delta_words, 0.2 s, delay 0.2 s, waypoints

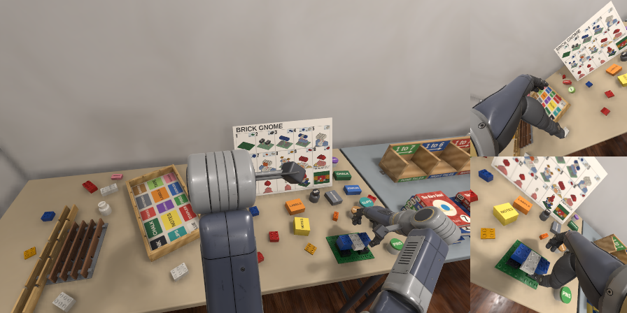R 418 667 401, -1 100 0, -18 0 98, 63, tips 15 7 124, 24 86 125, 7 86 125, -10 41 61, -22 40 55. L -23 375 312, -2 99 12, 15 12 -98, 96, tips 15 12 123, 21 -106 124, 4 -106 125, -13 -107 122, -28 -104 102. Base. Camera 760, 0 65 76, 100 0 0

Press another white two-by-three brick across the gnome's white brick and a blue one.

R left 84 up 10 near 13 ccw 13 open 1t500500500i500501500m500501500r500500503l501499504 L left 14 up 5 away 4 tipaway 14 tipleft 2 B500500500
